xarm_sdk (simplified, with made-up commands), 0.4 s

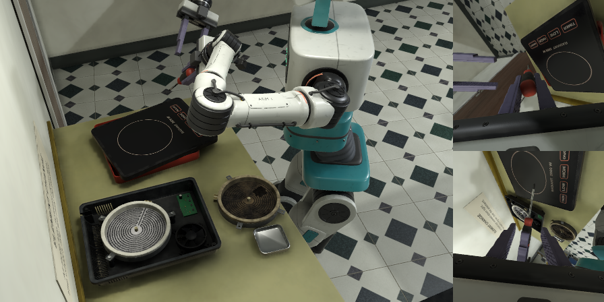R 460 -115 286, 11 83 -55, -84 -22 -50, 57. L 447 -20 266, 54 -45 -71, -10 80 -59, 27. Base. Camera 183 1137 1035, 9 -73 -68, -99 -12 0
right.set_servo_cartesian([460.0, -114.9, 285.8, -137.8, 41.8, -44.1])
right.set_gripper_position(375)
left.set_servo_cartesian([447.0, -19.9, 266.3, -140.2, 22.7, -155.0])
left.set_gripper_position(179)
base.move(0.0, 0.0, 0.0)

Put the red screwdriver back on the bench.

right.set_servo_cartesian([461.3, -107.7, 280.8, -137.7, 41.7, -44.0])
left.set_servo_cartesian([446.9, -19.9, 266.1, -140.1, 23.1, -154.9])
left.set_gripper_position(1)
